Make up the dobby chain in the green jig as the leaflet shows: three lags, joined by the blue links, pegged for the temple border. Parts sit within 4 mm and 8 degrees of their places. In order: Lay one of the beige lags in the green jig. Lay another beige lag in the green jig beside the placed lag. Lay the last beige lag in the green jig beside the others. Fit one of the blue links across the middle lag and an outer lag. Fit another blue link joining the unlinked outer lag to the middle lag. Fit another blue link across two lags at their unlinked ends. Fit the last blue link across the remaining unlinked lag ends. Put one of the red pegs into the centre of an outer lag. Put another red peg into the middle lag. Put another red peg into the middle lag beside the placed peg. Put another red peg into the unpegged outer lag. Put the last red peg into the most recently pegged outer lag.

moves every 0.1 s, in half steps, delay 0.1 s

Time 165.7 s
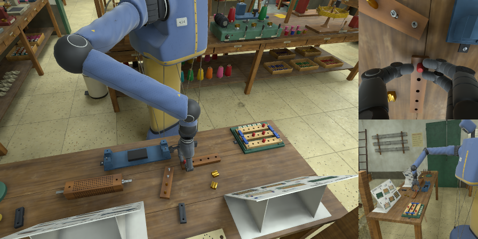C543 R510716395500600500475500597017t500479658i515519660m485519660e417574404

hold
Rt500505500i500496500m500495500
R501498504
Ri500496500m500495500
Rt500503500i500496500m500495500
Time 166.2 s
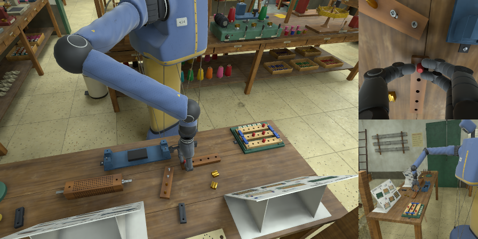C543 R510716396500600500475500597009t500483658i515516660m485515660e417574404

Rt500503500i500496500m500495500
Rt500503500i500496500m500495500
Rt500498500i500501500m500495500
Rt500500499i500499499m500499499
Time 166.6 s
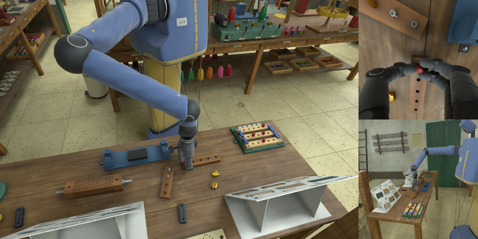C543 R510716396500600500475500597003t500485659i515513660m485511661e417574404

Rt500502499
Rt500502499m500501499
R499490502
R499480502i500498500e498488501
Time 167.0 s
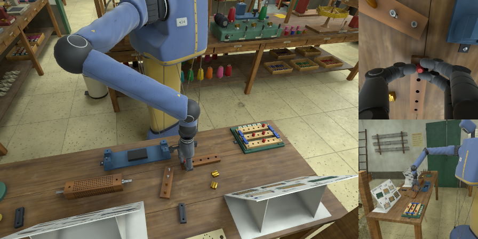C543 R510716396500600500475500597004t500485658i515513660m485511660e417574404

R501470502t500501500m500499500e498484501
R501462502e493484502
R499460502e491486503
R501462502
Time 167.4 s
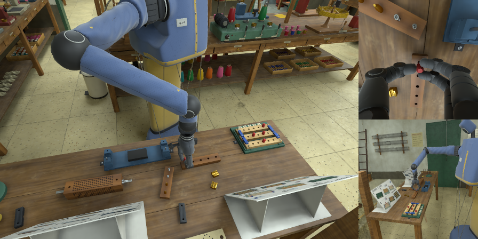C543 R510710396500600500475500597004t500485658i515512660m485511660e416571404

R501476504
hold
hold
hold
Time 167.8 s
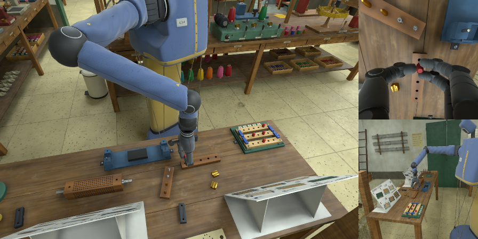C543 R510706396500600500475500597003t500485658i515512660m485511660e415569405

R510478507500502500500
R522458517
R548450534500502500500
R572456551500504500500e559482485
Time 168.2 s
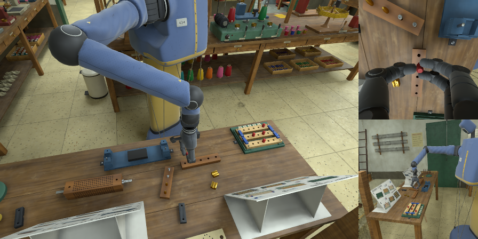C543 R513701398501600500476500597003t500485658i515512660m485511660e416567404

R590466561500506500500t500502499i500498499m500498499e581482481
R596476563499506502500
R597484565501504502500t500503499
R595488565502504501500e600500487
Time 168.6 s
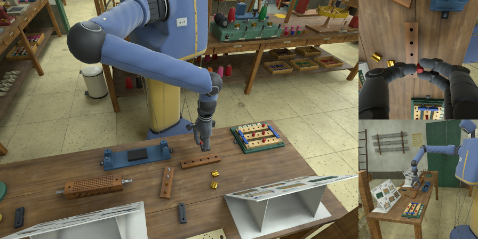C543 R532695410500600499480501598003t500485658i515512660m485510660e432564401

R595492567501506498500e597500492
R595492567501506498500e602504495
R599494568501506498500e607510499
R600494564501506498500e604506502
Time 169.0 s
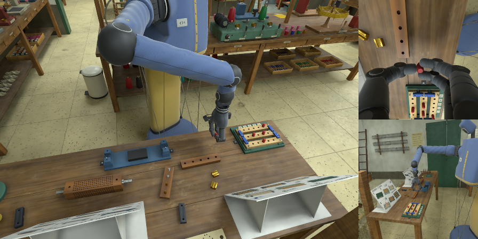C543 R552693423500600500484500599002t500486658i515512660m485510660e454563399

R595506567
R595502565500504500500
R595506565500506500500
R595512565501506498500e606518522
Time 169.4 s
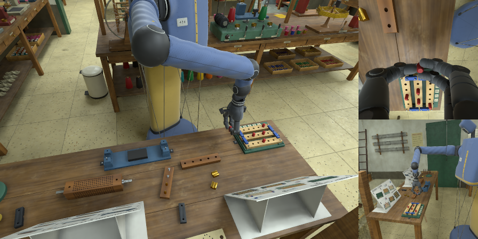C543 R573694436500600500487500599002t500486658i515512660m485510660e478565400

R593520564501506498500
R588526560
R572536551501504498500
R553544537
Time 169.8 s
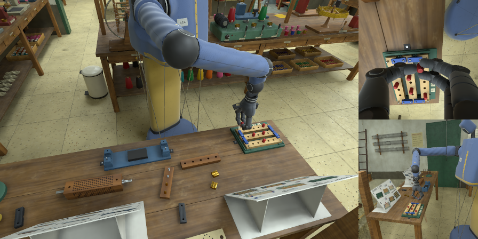C543 R592700449500600500491500600002t500486658i515512660m485510660e501570405

R531540522
R514530510
R503514505
hold
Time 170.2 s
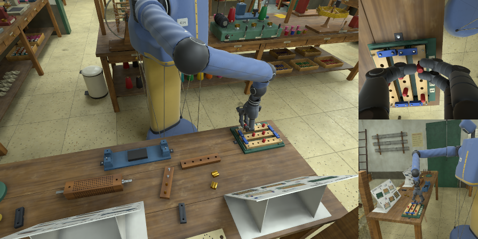C543 R598708453500600501492499600002t500486658i515512660m485510660e509577409

R501498502498502499500
hold
hold
R499504502
